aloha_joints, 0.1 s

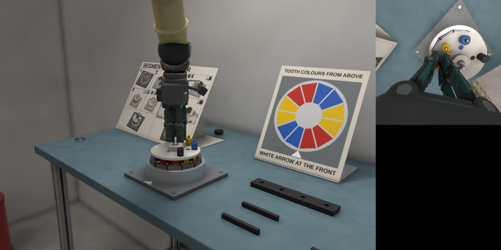R joints 140 17 17 113 -42 -37 97, 684 -191 105, 1 0 -100, -86 -51 -1, 12. Torso joints 656. Base. Camera 92 -854 368, 67 70 -26, 72 -69 0
[2.436, 0.295, 0.294, 1.973, -0.724, -0.642, 1.695, 0.11, 0.656, 0.000, 0.000, 0.000]

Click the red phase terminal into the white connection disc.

[2.427, 0.291, 0.290, 1.972, -0.727, -0.631, 1.695, 0.00, 0.656, 0.000, 0.000, 0.000]
